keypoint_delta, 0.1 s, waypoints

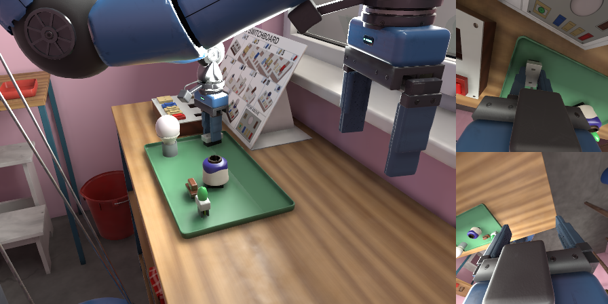R 156 178 361, 0 100 0, 17 0 -99, 94. L -51 422 912, -1 100 1, 57 1 -82, 27. Base. Camera 457, -1 46 89, 100 2 0

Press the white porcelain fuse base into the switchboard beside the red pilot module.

R500500500 L500500500484500522515500478 B500500500
